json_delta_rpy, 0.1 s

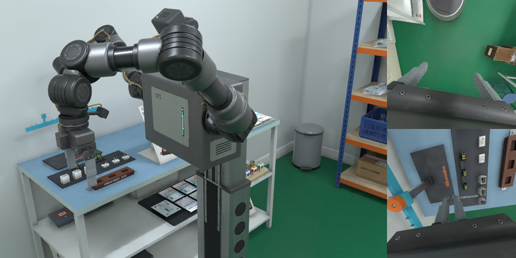R 226 -706 1010, 0 0 -100, -16 99 0, 13. L 542 203 1234, 0 0 -100, 0 100 0, 110. Base. Camera 868 1077 1703, -57 -73 -38, -78 62 -2

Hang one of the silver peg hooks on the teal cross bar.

{"right": {"grip": 0.00}, "base": {"forward": 0.1, "left": 0.0, "turn_left": 0.1}}
